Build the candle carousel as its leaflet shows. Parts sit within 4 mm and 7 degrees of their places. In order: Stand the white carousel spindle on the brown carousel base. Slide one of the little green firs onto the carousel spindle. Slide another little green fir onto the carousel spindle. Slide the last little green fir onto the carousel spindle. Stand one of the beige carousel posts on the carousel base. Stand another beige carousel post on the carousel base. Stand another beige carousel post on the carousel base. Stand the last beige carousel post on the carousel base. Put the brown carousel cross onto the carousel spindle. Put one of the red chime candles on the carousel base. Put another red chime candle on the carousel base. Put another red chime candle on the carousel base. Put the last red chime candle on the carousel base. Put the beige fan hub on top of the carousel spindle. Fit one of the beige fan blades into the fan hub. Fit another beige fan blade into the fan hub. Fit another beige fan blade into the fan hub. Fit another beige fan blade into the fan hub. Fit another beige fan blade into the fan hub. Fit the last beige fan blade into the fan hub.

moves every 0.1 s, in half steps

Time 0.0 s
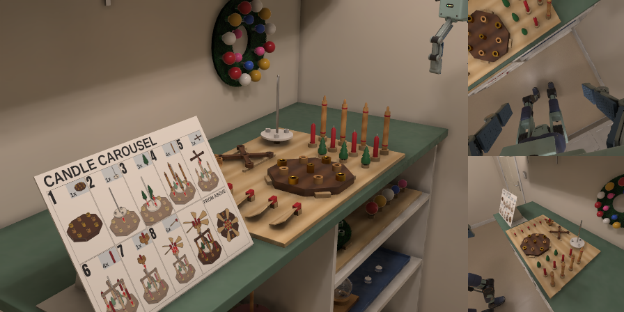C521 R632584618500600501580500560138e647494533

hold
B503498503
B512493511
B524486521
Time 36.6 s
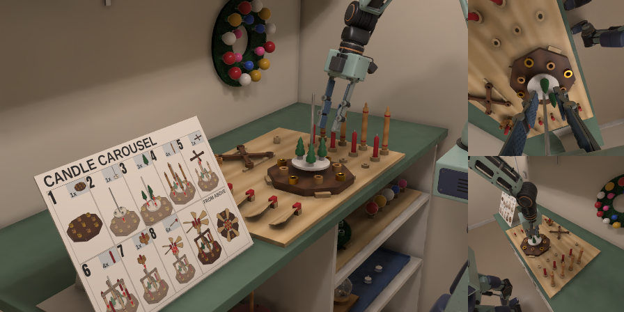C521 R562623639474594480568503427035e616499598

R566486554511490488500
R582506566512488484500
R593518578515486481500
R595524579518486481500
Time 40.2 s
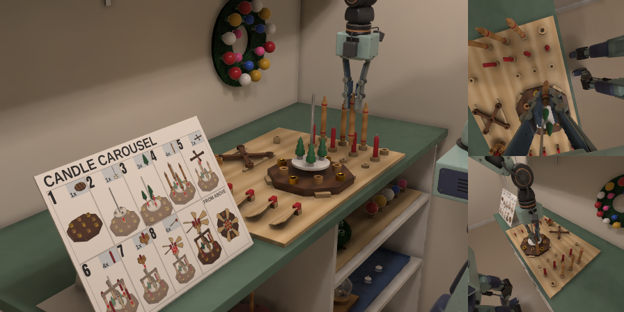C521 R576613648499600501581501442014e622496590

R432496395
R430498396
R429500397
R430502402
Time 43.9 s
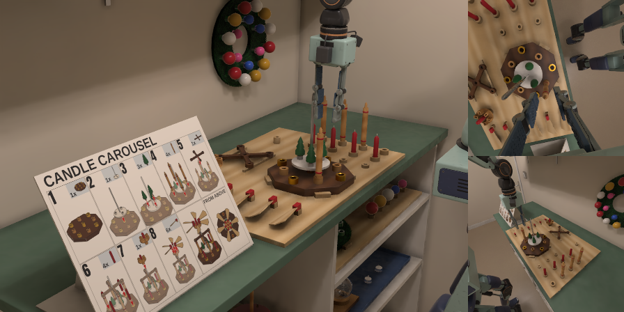C521 R556610617497600500581503442035e624494582

R553512573
R542522596500500497500
R524528612
R508528618
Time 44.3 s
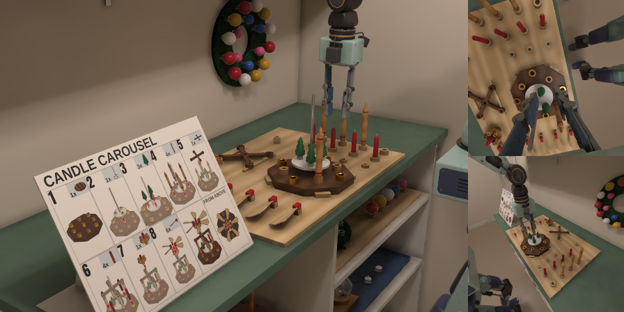C521 R565615640498600500581501442035e620496587

R499528618
R496530623
R492528619
R492528619
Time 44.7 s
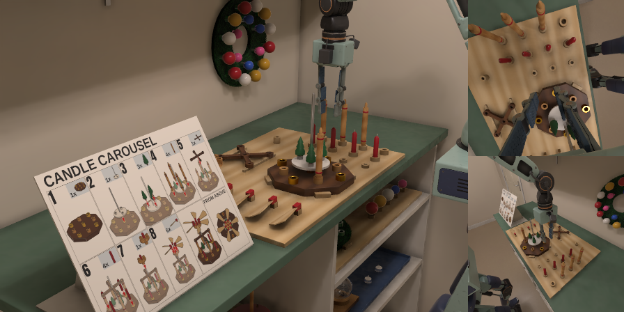C521 R565621666499600500581500442035e607504602

R492528621
R491528620
R492528616
R493526604
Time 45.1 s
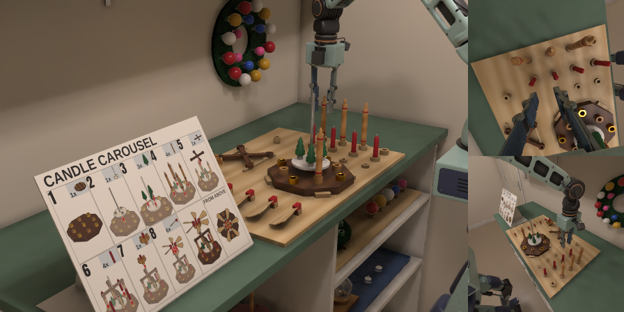C521 R563627692499600500581500442035e599517619

R493520586
R493514556
R495506528
hold
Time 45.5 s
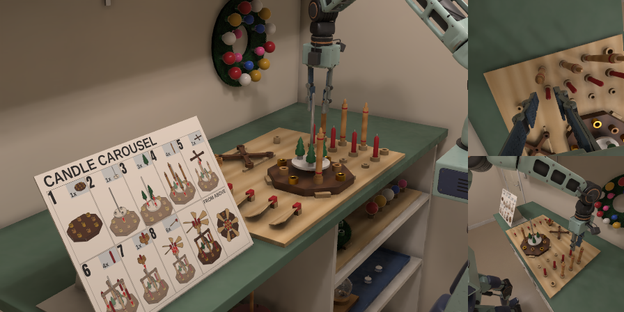C521 R562630703499600500581501442035e596526629

R500500500
R500500500
hold
R506500510
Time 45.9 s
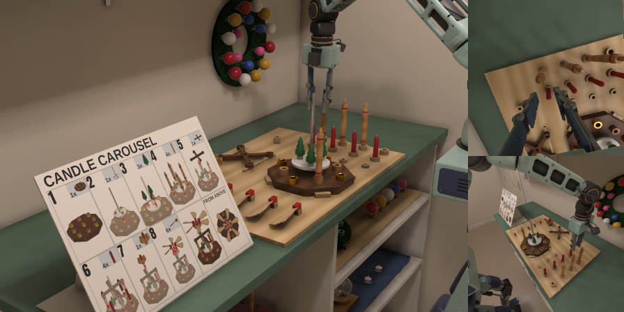C521 R562630703499600501581501442035e597526629

R520502525
R527504537
R527504537
R518502527500500500464
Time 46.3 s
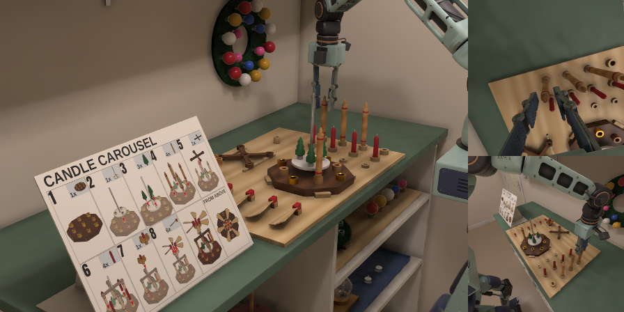C521 R568631710499600500581501442035e598529633

R509502511
hold
hold
hold
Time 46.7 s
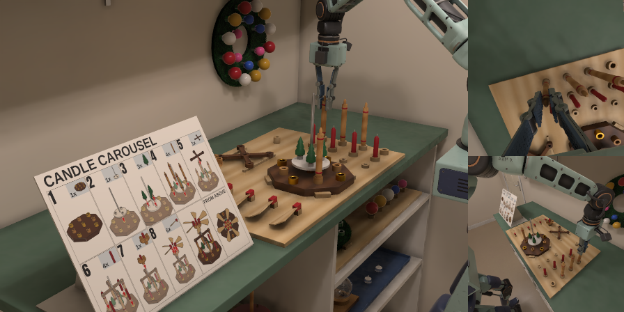C521 R569631711499600500581501442015e599529634

hold
R500488500
R500468500
R500450497
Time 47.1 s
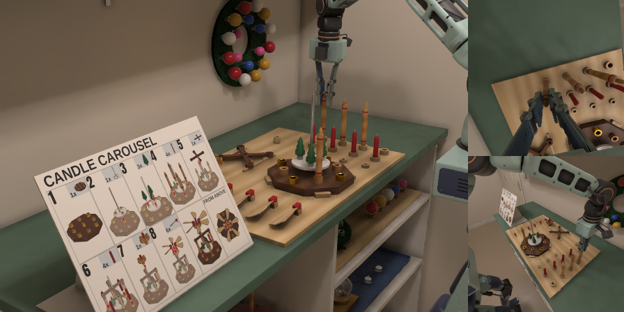C521 R569626711499600501581501442014e599528633

R501444489
R498452467
R492466436
R478478408
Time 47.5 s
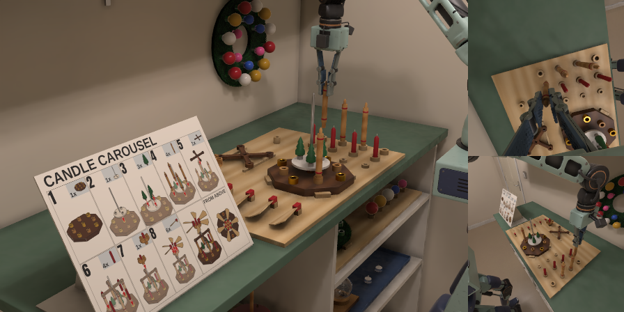C521 R567617701499600501581502442014e601520626

R463484391
R449488387
R441492390
R438492392
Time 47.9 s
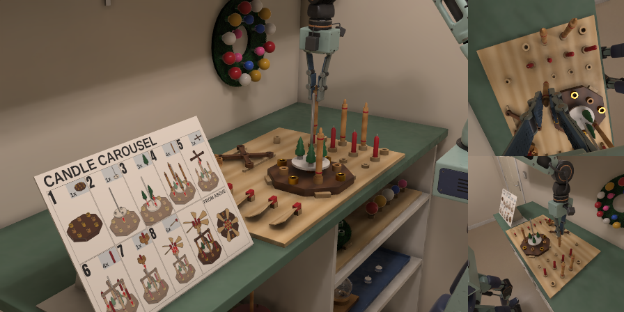C521 R556614676499600501581502442014e601510610

R435492392
R432492392
R432494392
R438496392
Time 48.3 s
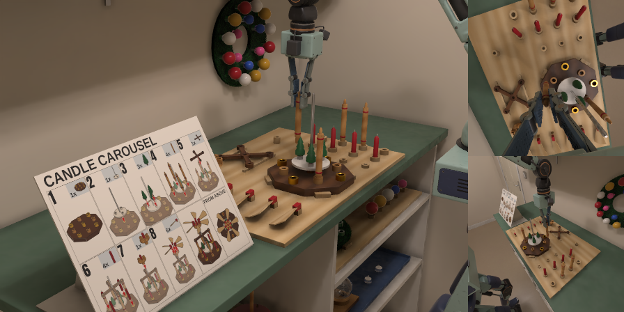C521 R541613652499600501581501442014e600506598

R441496387
R456502398
R469512413
R484524442
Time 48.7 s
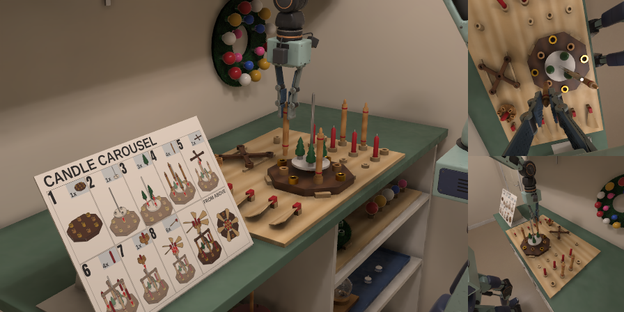C521 R532615631499600501581502442014e599505589

R492532473
R498526491
R499512498
hold
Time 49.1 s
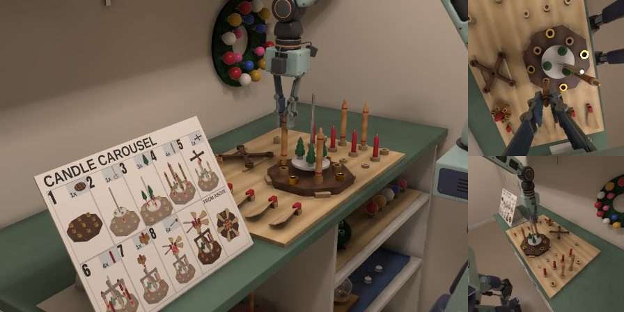C521 R531619629499600500581501442014e597506588

R501500502
hold
hold
R500506500
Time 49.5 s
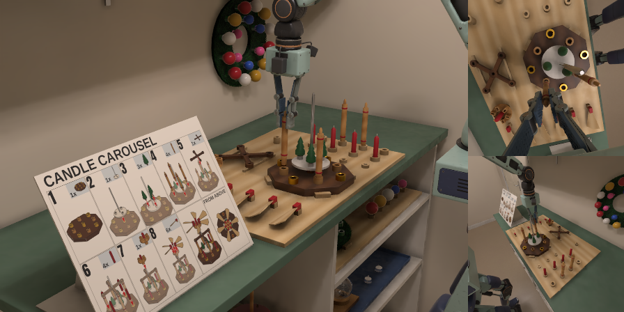C521 R531619629498600500581501442014e597505589

R501512502
R503516500
R502518499
R500520500
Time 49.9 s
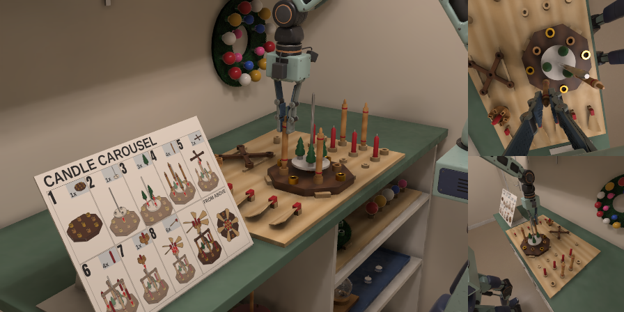C521 R532623629499600500581501442014e596506589

R498522501
R498514501
R500504500
hold
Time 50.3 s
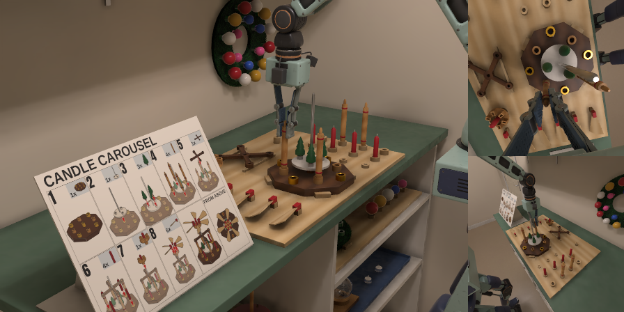C521 R531625629498600500581501442014e595507590

hold
R500500500500500500515
hold
hold
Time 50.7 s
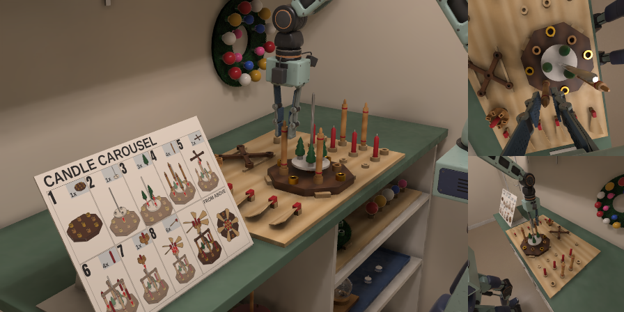C521 R531625629498600500581501442029e595507589

hold
R500496500
R500480500
R500460500500500500506
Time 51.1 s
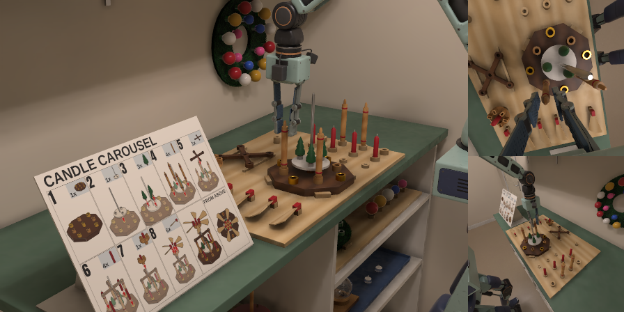C521 R531622629498600500581501442029e596507589

R500448500
R501446502
R505452512
R510462526
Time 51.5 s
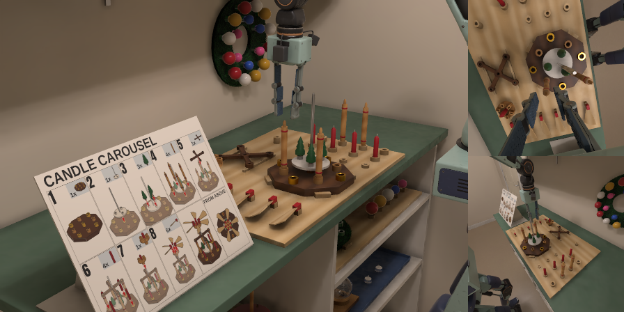C521 R532612630498600500581502442035e600504588

R524484548
R539506569
R561522582
R578528586
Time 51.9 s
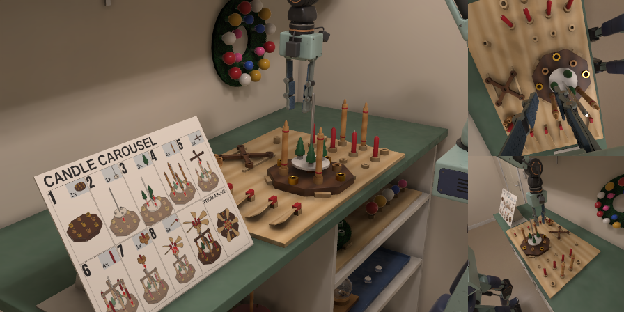C521 R543613646499600500581501442035e602504593

R586530577
R594534574
R594534572
R593534570
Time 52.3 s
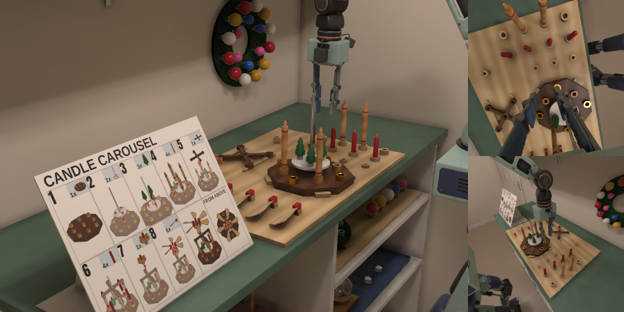C521 R563620663498600500581501442035e606504600

R593536570
R594536572
R586532565
R577528558
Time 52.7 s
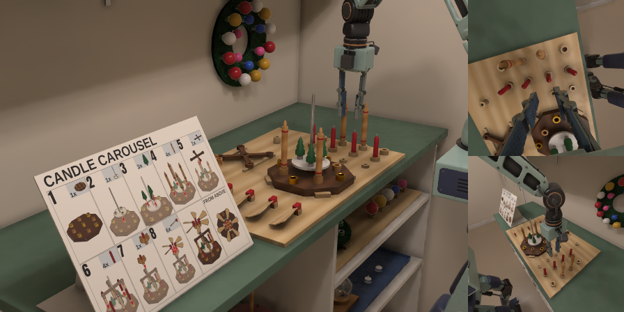C521 R583628678499600500581501442035e609506610

R555520542
R536512527
R515506511
R503502503502500499500
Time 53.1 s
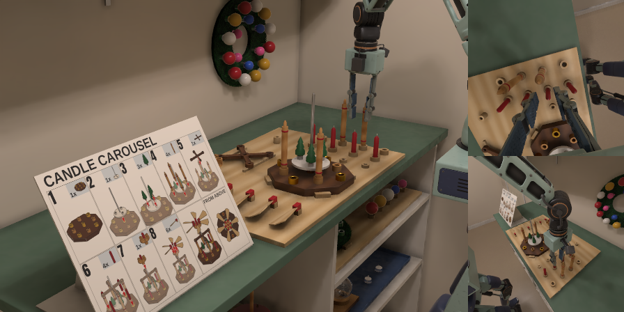C521 R590630683499600500581501442035e611508615

hold
hold
R513500518
R525502534502500499500
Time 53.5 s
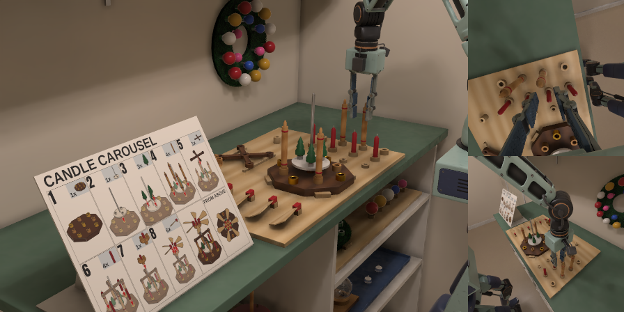C521 R592630685499600501581501442035e610508615

R527504540
R522504531500500500464
R512502516
R505500506
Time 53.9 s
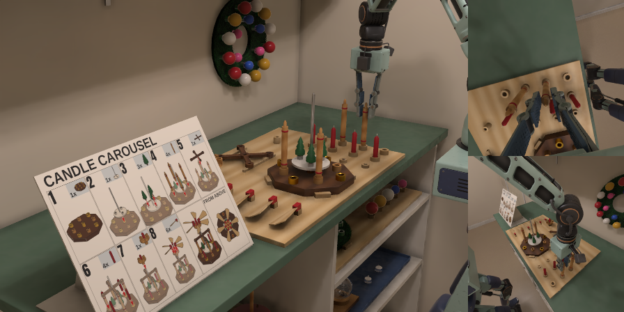C521 R596631691499600501581501442017e611510620

hold
R500500500
hold
R500496500
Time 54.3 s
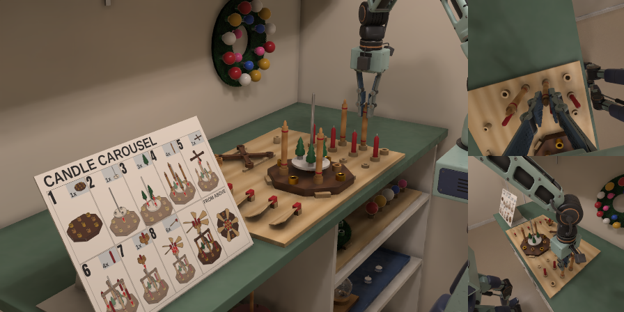C521 R596631691500600501581501442014e611510620

R500478500
R499456498
R498440491
R498436480
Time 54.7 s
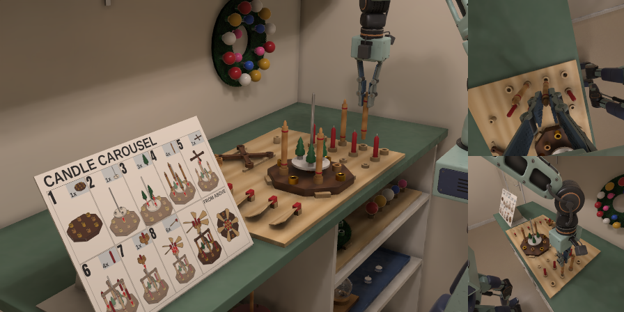C521 R596621690499600501581501442014e613507616

R492438451
R480446419
R463460397
R451478389
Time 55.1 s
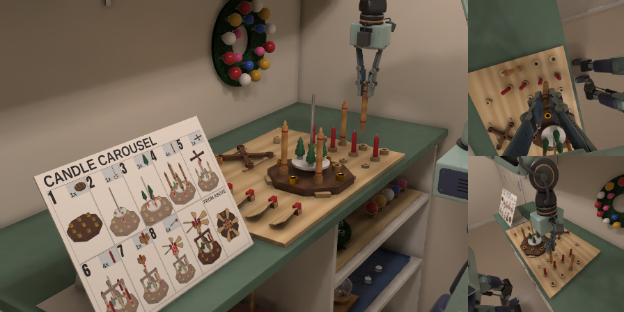C521 R591611674499600502581502442014e619499601

R438492387
R431500388
R429506389
R433512396
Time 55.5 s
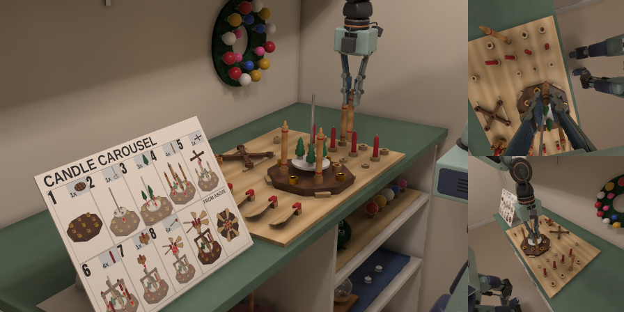C521 R575611647500600502581501441014e624495589

R444522411
R459528435
R477534464
R492536488
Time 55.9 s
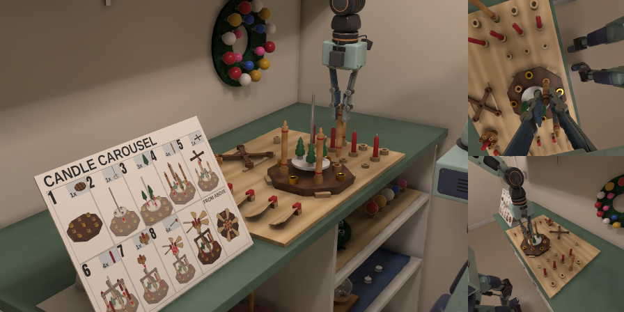C521 R567617635500600501581501441014e622496587

R497524497
hold
hold
hold
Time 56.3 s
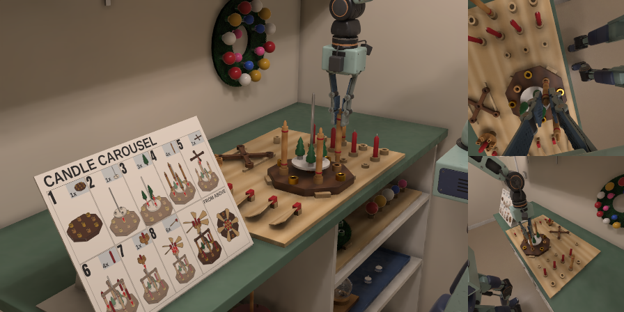C521 R567619634499600501581501442014e620496588

R500504500498500501500
R500510500
R500516500
R500520500
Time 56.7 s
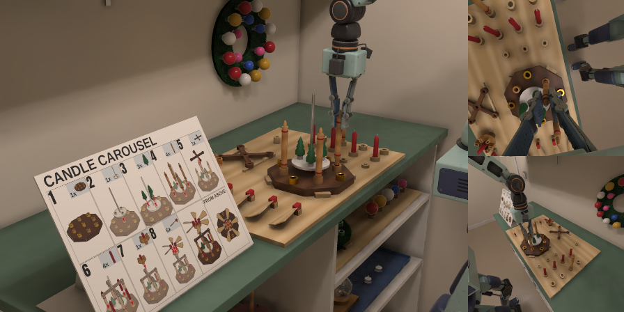C521 R567622634499600500581501442014e619496588

R500522500
R500520500
R498512501
hold
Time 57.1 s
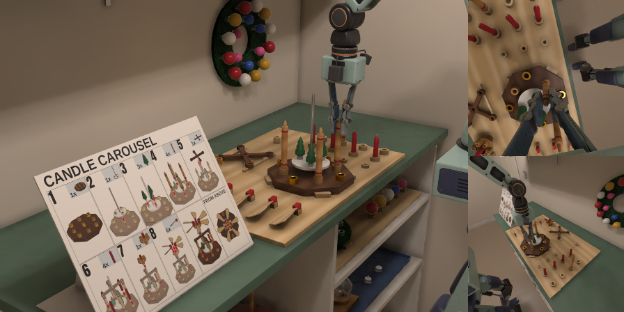C521 R567625635499600500581501442014e616497590

hold
hold
R500500500500500500515
hold
hold
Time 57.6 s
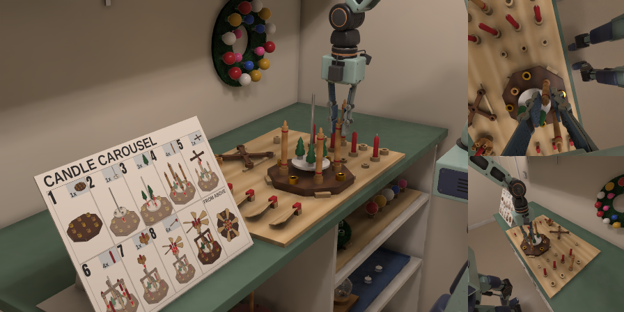C521 R567625635499600500581501442028e616497590

hold
hold
hold
R500490500
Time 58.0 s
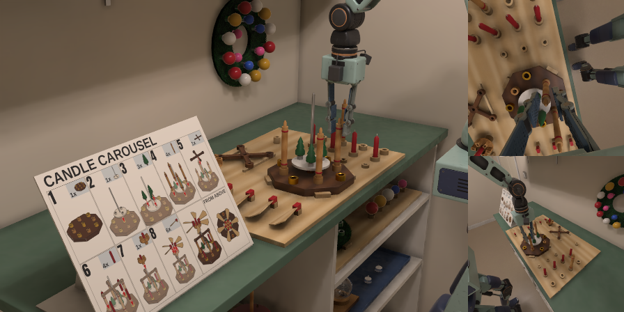C521 R567625635499600500581501442029e616497590

R500472500
R502456499500500500507
R500448500
R501450504
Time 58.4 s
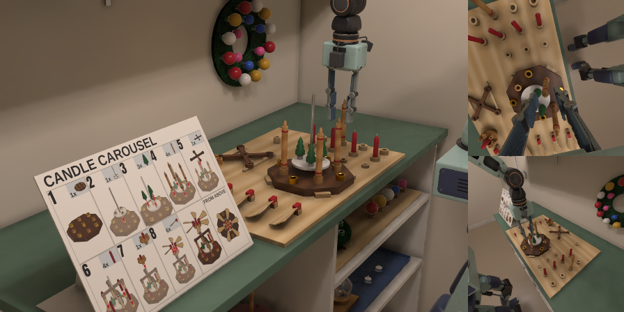C521 R567615635498600500581502442036e622496587

R502450511
R504464529
R507486550
R511510573
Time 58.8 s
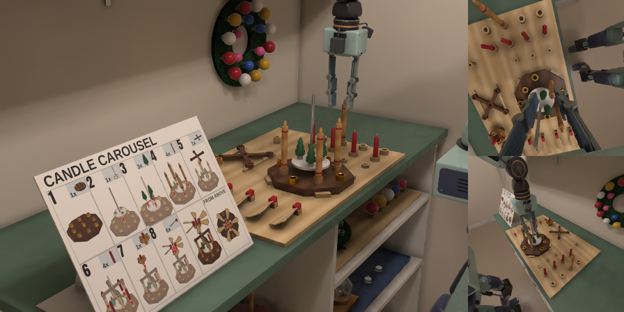C521 R568609643498600500581501442036e623495587

R514528592
R516538603
R515544609
R517546607
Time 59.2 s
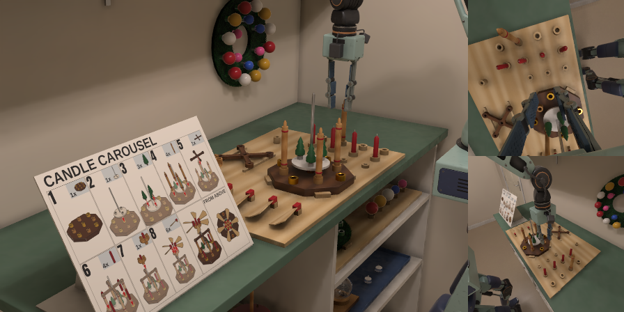C521 R572618665499600499581500442036e613501600

R517546607503500500500
R516544606
R513542597
R512536577
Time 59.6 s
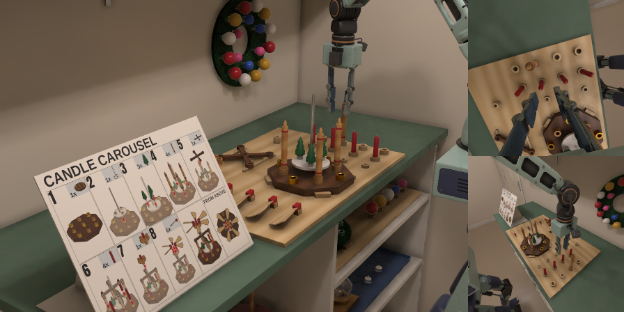C521 R576628688499600500581500442036e605511616

R507522550
R502510527
hold
hold
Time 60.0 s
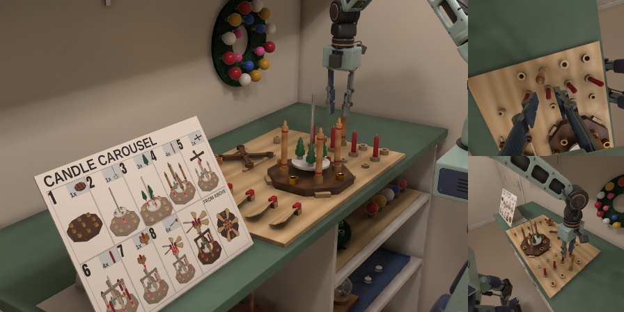C521 R576630693499600500581501442036e604515622

R500500500
hold
R508502509
R520504525
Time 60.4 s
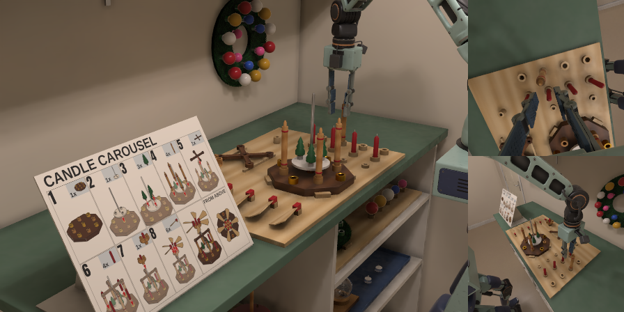C521 R577630694499600501581501442036e604516622

R526504536
R526504536
R520502525500500500463
R508502512
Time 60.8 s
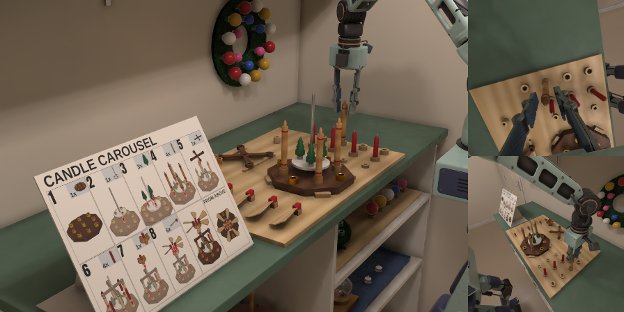C521 R582631701499600500581501442034e605518627

hold
hold
hold
hold
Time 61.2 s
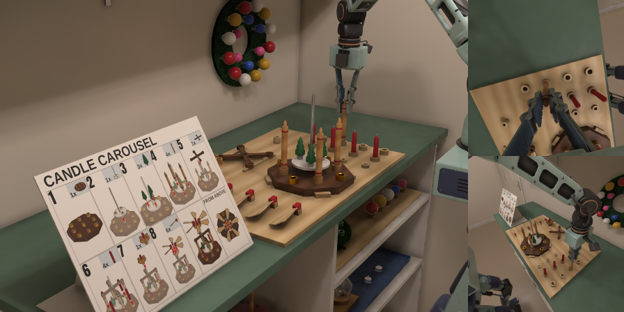C521 R582631701499600500581501442015e605519627

hold
hold
R500488500
R500466500
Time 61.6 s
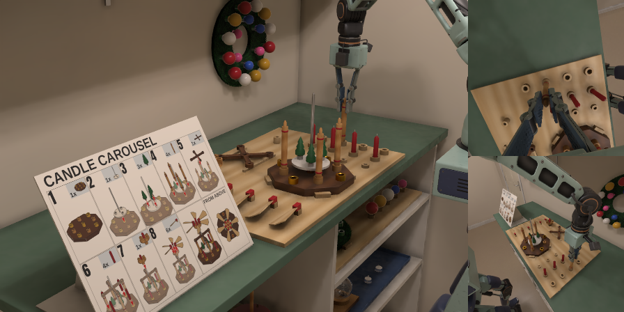C521 R582629701499600500581501442014e605518627

R499446496
R495434491
R482428473
R464428447
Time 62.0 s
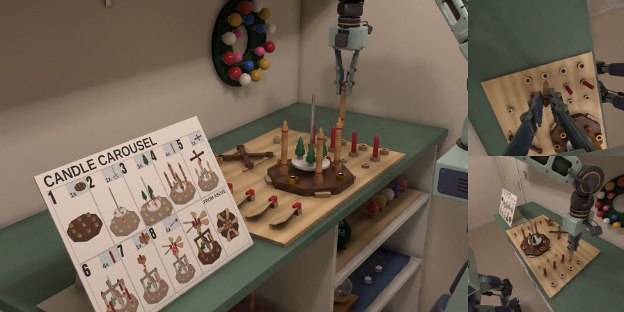C521 R579614697499600501581501442014e608513621

R446440420
R437464406
R430486399
R426502394
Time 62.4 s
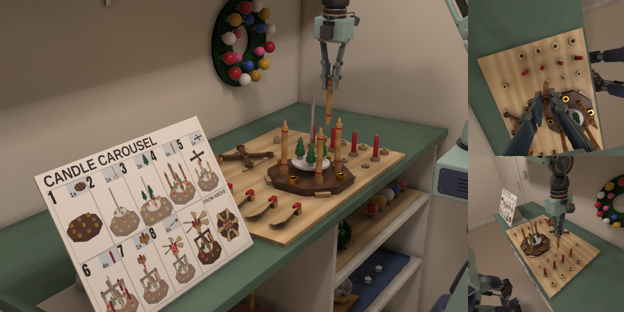C521 R565607676499600501581501442014e608505607

R426512394
R426518397
R437524409
R448532426
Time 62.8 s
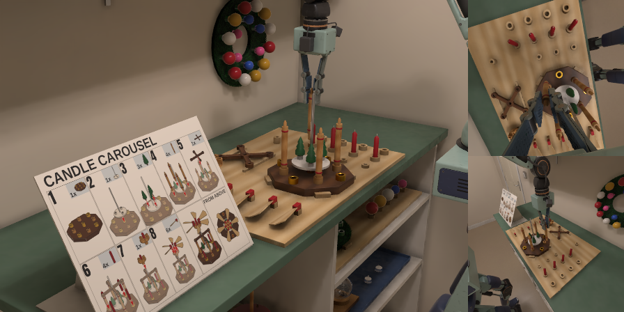C521 R550612654499600501581501442014e606503597

R465536451
R483538478
R495532494
hold
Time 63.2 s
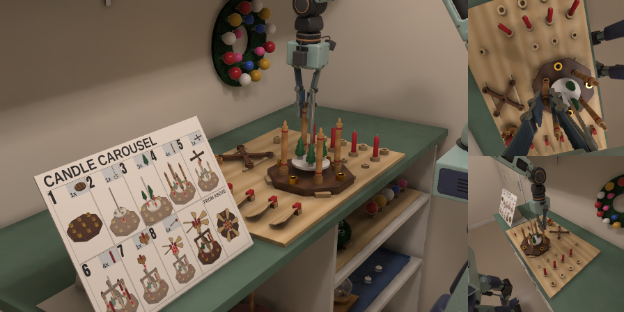C521 R546619650499600500581501442014e602505597

hold
hold
hold
R501506502
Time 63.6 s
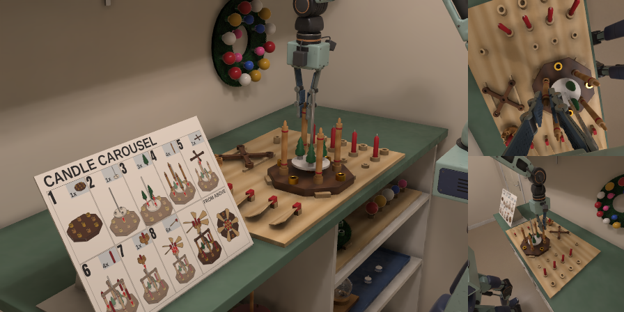C521 R546619650499600500581501442014e602505597

R501510502
R501514502500500503500
R500518500
R500522500500500500500
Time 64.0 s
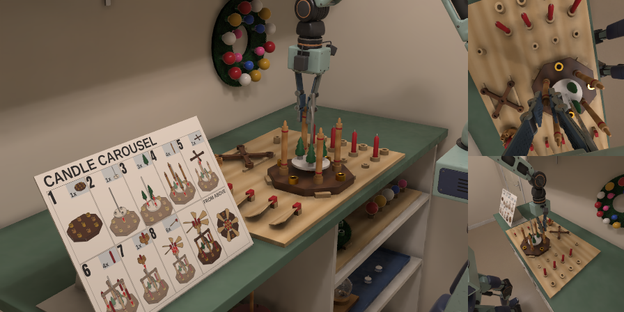C521 R547623650498600500581502442014e601505598

R500522500
R500514500
hold
hold
hold
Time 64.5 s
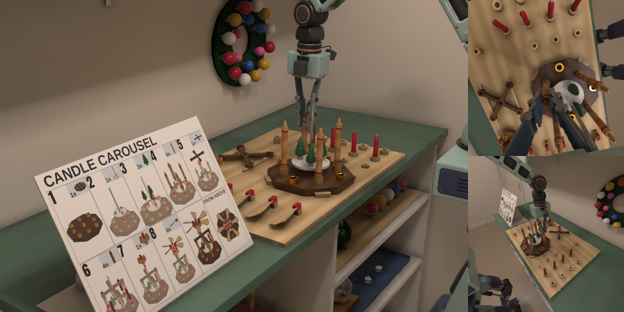C521 R546625650498600500581502442014e600506598

R500500500500500500515
hold
hold
hold
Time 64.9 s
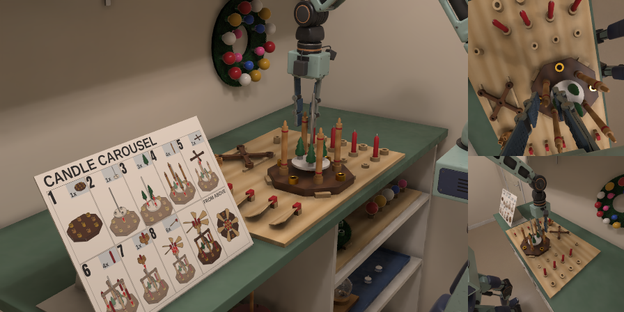C521 R546625650498600500581502442029e600506598

R500490500
R500470500
R500454500
R500448500
